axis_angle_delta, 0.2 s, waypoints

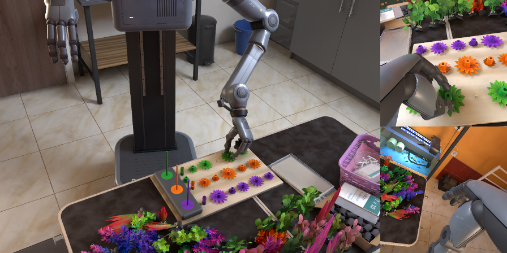R 500 -234 514, 0 0 -100, 100 0 0, 96, tips 17 -13 122, 29 106 123, 6 107 125, -18 107 121. L 413 253 33, 15 -44 -89, -82 -56 14, 7, tips 17 -30 124, 25 -62 124, 6 -44 75, -13 -40 67. Camera 1417 -81 929, -79 14 -60, 15 99 3

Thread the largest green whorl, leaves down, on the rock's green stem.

right position: 0.1 0.0 0.0; rotation: -0.49 0.82 0.28 0.1
left position: -0.1 0.0 -0.2; rotation: -0.07 0.98 0.17 0.3; gripper: 0.6; thumb: 0.0 -0.2 0.0; index: 0.0 0.0 0.1; middle: 0.0 0.0 0.0; ring: 0.0 0.0 0.0
